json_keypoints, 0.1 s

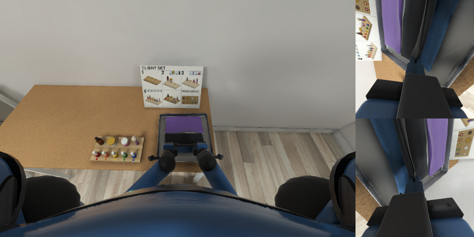R 387 -126 65, 64 1 -76, 76 2 64, 5. L 383 49 66, 64 1 -77, -77 -2 -64, 5. Base. Head 0 58. Camera 99 0 827, 53 0 -85, 0 -100 0
{"right": {"points": [309.5, -127.2, 157.0, 377.4, -126.3, 57.3, 396.2, -125.9, 73.1]}, "left": {"points": [306.4, 47.7, 157.8, 373.7, 48.7, 57.7, 392.6, 49.2, 73.4]}, "base": [0.0, 0.0, 0.000], "head": [0.000, 1.011]}

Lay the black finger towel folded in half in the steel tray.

{"right": {"points": [293.9, -127.4, 143.4, 363.9, -126.4, 45.3, 381.2, -126.1, 60.3]}, "left": {"points": [291.2, 47.8, 143.1, 362.5, 48.9, 46.0, 377.6, 49.2, 59.2]}, "head": [-0.001, 1.011]}
